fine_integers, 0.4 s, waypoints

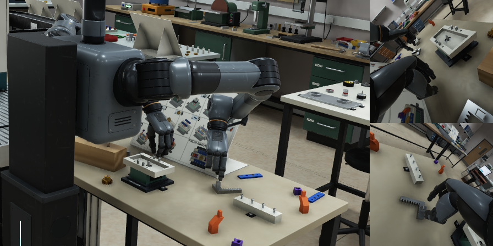R 428 -177 60, 0 0 -100, -76 -65 0, 14, tips 17 25 123, 25 68 125, 6 44 75, -13 40 66. L 420 96 52, 0 0 -100, 9 100 0, 19, tips 17 -29 123, 25 -64 125, 6 -64 125, -13 -41 67. Base. Camera -892 -1221 734, 71 64 -29, 69 -72 8
42783,-17694,6030,-28478,13213,78,1404,1675,2521,12325,2541,6781,12467,560,4369,7482,-1309,4007,6649,41988,9630,5187,-1427,-31371,-48,1855,1695,-2917,12326,2506,-6404,12466,560,-6440,12493,-1313,-4053,6651,0,0,0

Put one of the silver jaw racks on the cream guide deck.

42793,-17610,3178,-28475,13209,85,1478,1655,2452,12337,2573,6824,12431,560,4376,7541,-1315,4046,6630,41996,9628,5184,-1427,-31369,-49,1893,1700,-2877,12313,2473,-6462,12469,560,-6433,12496,-1328,-4074,6662,3,-2,-2
